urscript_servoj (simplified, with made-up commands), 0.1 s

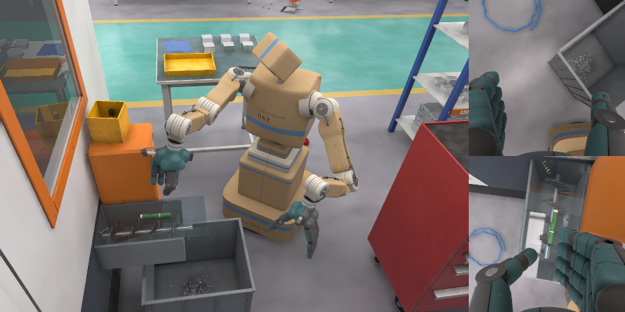R joints 104 17 30 8 -107 146, 819 -170 856, 23 -14 -96, -72 -69 -7, 33, tips 0 -31 180, 43 28 184, 14 28 184, -14 28 184, -43 28 184. L joints 40 39 104 45 -106 113, 634 319 618, 30 -11 -95, -2 -99 11, 156, tips 0 97 180, 43 -93 183, 14 -93 183, -14 -93 183, -43 -93 183. Torso joints 192. Camera 1598 481 1884, -68 -32 -66, -46 89 4
right: servoj([1.8223, 0.2937, 0.5267, 0.1333, -1.8737, 2.5555])
right: rq_move(201)
right: set_thumb([0.000, -0.031, 0.180])
right: set_index([0.043, 0.028, 0.184])
right: set_middle([0.014, 0.028, 0.184])
right: set_ring([-0.014, 0.028, 0.184])
right: set_little([-0.043, 0.028, 0.184])
left: servoj([0.7028, 0.6891, 1.8117, 0.7907, -1.8540, 1.9670])
left: rq_move(0)
left: set_thumb([0.000, 0.097, 0.180])
left: set_index([0.043, -0.093, 0.183])
left: set_middle([0.014, -0.093, 0.183])
left: set_ring([-0.014, -0.093, 0.183])
left: set_little([-0.043, -0.093, 0.183])
set_torso([0.192])

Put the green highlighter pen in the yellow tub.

right: servoj([1.7954, 0.3126, 0.5190, 0.1929, -1.8545, 2.6479])
right: rq_move(200)
